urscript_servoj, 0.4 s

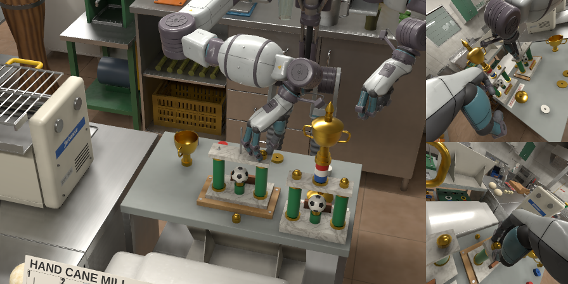R joints 92 20 -85 95 50 -115 121, 717 -12 194, 1 -1 -100, 58 -81 1, 18, tips 18 41 152, 35 78 155, 9 79 154. L joints 77 72 -57 124 77 -68 21, 579 271 284, -1 0 -100, -86 51 1, 29, tips 24 -24 133, 24 -92 135, 9 -54 93. Torso joints 552. Base. Camera 2156 236 1273, -78 -22 -58, -27 96 0
servoj([1.6041, 0.3523, -1.4797, 1.6549, 0.8750, -1.9984, 2.1031]) # right
rq_move(217) # right
set_thumb([0.018, 0.041, 0.152]) # right
set_index([0.035, 0.078, 0.155]) # right
set_middle([0.009, 0.079, 0.154]) # right
servoj([1.3455, 1.2544, -1.0001, 2.1715, 1.3470, -1.1864, 0.3652]) # left
rq_move(192) # left
set_thumb([0.024, -0.024, 0.133]) # left
set_index([0.024, -0.092, 0.135]) # left
set_middle([0.009, -0.054, 0.093]) # left
set_torso([0.552])
set_base([0.000, 0.000, 0.0000])

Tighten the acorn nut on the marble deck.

servoj([1.6039, 0.3506, -1.4788, 1.6533, 0.8804, -2.0022, 2.1022]) # right
rq_move(205) # right
set_thumb([0.018, 0.038, 0.152]) # right
set_index([0.034, 0.081, 0.154]) # right
set_middle([0.009, 0.083, 0.154]) # right
rq_move(191) # left
set_thumb([0.024, -0.023, 0.134]) # left
set_middle([0.009, -0.055, 0.092]) # left
